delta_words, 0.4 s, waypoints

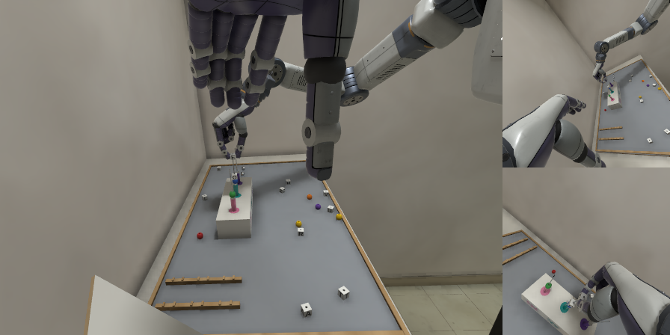R -64 218 612, 1 100 -9, -99 0 -13, 3, tips 15 33 124, 16 57 126, 7 45 63, -10 43 55, -22 41 51. L 15 45 198, -11 97 23, 39 26 -88, 96, tips 15 12 123, 21 -106 124, 4 -106 125, -13 -107 122, -28 -104 102. Base. Camera 408, -3 39 92, 100 7 0

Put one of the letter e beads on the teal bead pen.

R down 18 tipaway 0 close 3t502512496i502489496m500500500r500500500l501499500 L right 0 B500501500
